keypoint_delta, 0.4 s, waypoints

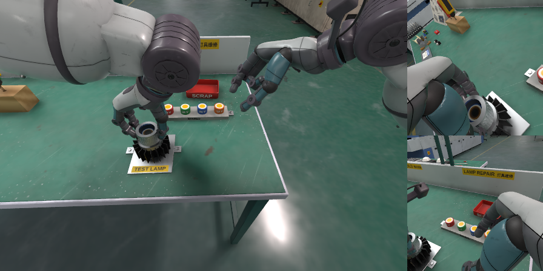R 89 242 347, -57 81 -14, -23 1 97, 31, tips 22 23 153, 22 94 155, 8 54 93. L -148 334 316, 1 100 1, 96 0 -28, 53, tips 20 -21 153, 30 -95 155, 6 -93 155. Camera 422, 0 75 67, 100 0 0

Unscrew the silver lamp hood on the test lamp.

R500500500501500496499500505t500500500i500500500m500500500 L500500502511500482491501512t501506500i500493499m500490499
